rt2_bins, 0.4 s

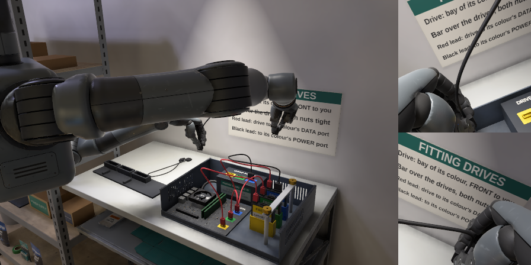R 765 -86 288, 4 32 -95, 93 32 15, 1, tips 16 36 122, 24 54 124, 6 53 124, -14 42 57. L 614 141 194, 20 -24 -95, -90 -43 -8, 1, tips 17 -39 122, 24 -58 124, 6 -56 124, -13 -42 57. Base. Camera 10 -790 636, 51 79 -34, 83 -55 -3

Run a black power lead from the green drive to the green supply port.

0 91 74 93 128 127 138 254 128 128 128 128 128 128 128 128 128 128 128 128 157 72 127 130 126 113 255 128 128 128 128 128 128 128 128 128 128 128 128 128 128 128
